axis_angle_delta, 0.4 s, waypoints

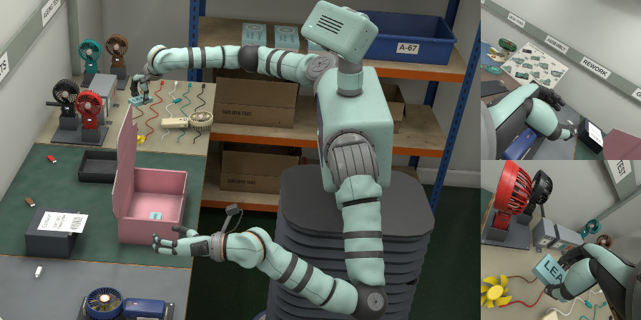R 654 -454 133, 0 -1 -100, 72 -70 1, 35, tips 13 14 104, 18 62 106, 3 62 105. L 467 368 225, 69 -70 -21, -71 -70 0, 40, tips 13 -13 104, 18 -66 105, 3 -65 105. Base. Camera 338 1522 1162, -2 -85 -53, -100 -3 7

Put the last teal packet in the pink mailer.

right position: 0.2 -0.5 -0.5; rotation: 0.87 0.48 -0.11 0.4; gripper: 2.0; thumb: 0.1 1.1 -0.2; index: 0.0 -0.7 -0.1; middle: 0.0 -0.4 -0.1
left position: 0.2 -0.6 0.1; rotation: 0.95 0.24 -0.20 0.3; gripper: 4.0; thumb: 0.0 0.0 0.0; index: 0.0 0.0 0.0; middle: 0.0 0.0 0.0
base: -0.6 2.6 -0.1
